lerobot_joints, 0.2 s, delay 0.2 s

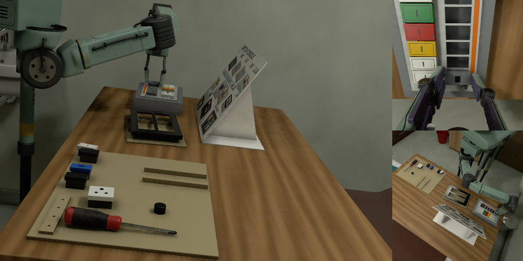R joints -40 108 -92 73 -72 93 7, 352 592 79, 0 0 -100, -96 -29 -1, 44. Torso joints 584. Base. Camera 939 -1144 454, -21 93 -29, 95 26 14
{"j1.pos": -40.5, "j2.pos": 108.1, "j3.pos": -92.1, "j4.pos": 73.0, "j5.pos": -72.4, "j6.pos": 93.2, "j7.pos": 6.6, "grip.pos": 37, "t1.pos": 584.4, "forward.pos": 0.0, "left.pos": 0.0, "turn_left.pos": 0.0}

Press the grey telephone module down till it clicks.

{"j1.pos": -40.4, "j2.pos": 108.1, "j3.pos": -92.2, "j4.pos": 73.0, "j5.pos": -72.4, "j6.pos": 93.1, "j7.pos": 6.6, "grip.pos": 49, "t1.pos": 584.4, "forward.pos": -0.1, "left.pos": 0.1, "turn_left.pos": 0.0}
